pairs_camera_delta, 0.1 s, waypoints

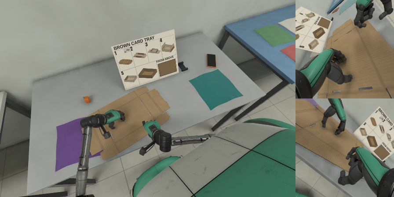R 7 193 789, -1 43 90, -51 -78 37, 28, tips 17 18 106, 16 76 108, 6 44 74, -10 40 66, -21 39 60. L -179 150 833, 4 51 86, -70 63 -34, 54, tips 16 -12 124, 21 -80 125, 4 -81 125, -12 -81 122, -28 -83 109. Base. Camera 1601, -4 -51 -86

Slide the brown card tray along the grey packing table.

R: position x=-1 y=+0 z=+1 rotation rx=+0.0 ry=+0.0 rz=+0.0 grip=+1 thumb thumb_x=-1 thumb_y=+0 thumb_z=+1 index index_x=+0 index_y=+0 index_z=+0 middle middle_x=+0 middle_y=+0 middle_z=+0 ring ring_x=+1 ring_y=+0 ring_z=+0 little little_x=+0 little_y=+0 little_z=+0 | L: position x=+0 y=+3 z=+3 rotation rx=+0.0 ry=-0.1 rz=-0.2 grip=+1 thumb thumb_x=-1 thumb_y=+0 thumb_z=+0 index index_x=+0 index_y=+0 index_z=+0 middle middle_x=+0 middle_y=-1 middle_z=+0 ring ring_x=+0 ring_y=+0 ring_z=+0 little little_x=+0 little_y=+0 little_z=+0 | base forward=-34 left=-6 turn_left=-4.0
